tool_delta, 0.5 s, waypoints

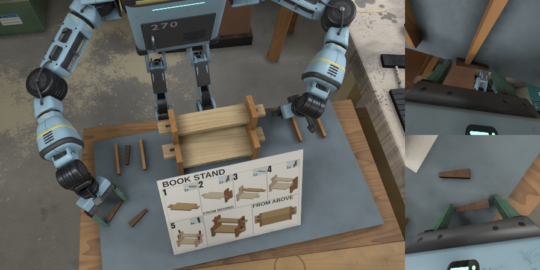R -298 1187 352, 43 86 -27, -54 0 -84, 91. L 310 1179 739, -17 86 47, -94 0 -34, 91. Base. Camera 1227, 0 88 47, 100 0 0

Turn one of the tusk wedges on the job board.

R499500506500499500460 L500500510 B500500500
